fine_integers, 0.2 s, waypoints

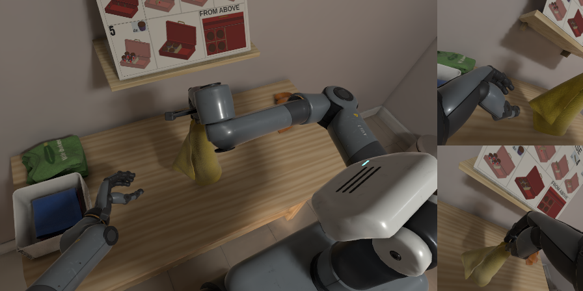R 528 -13 1154, 8 -4 -100, 94 -32 9, 0, tips 14 40 122, 24 55 125, 6 58 125, -13 50 121. L 506 193 965, 14 -89 -44, -99 -15 -1, 39, tips 17 -19 124, 26 -74 125, 6 -74 125, -15 -75 121. Base. Camera 66 227 1757, 48 -34 -81, -46 -88 10
52839,-1322,115429,24909,17826,710,10,1363,3978,12245,2419,5487,12459,560,5790,12488,-1281,4982,12113,50593,19327,96463,16731,-14436,10534,3860,1667,-1918,12363,2602,-7423,12474,560,-7433,12467,-1508,-7481,12110,0,0,0

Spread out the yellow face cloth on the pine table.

53080,-1294,115441,26072,16049,632,0,2155,7388,10441,2236,3475,11482,560,4583,11925,-1294,5020,12115,50727,18788,96336,16927,-14231,10711,3840,1652,-1869,12361,2618,-7498,12476,560,-7425,12470,-1515,-7467,12110,0,0,-1
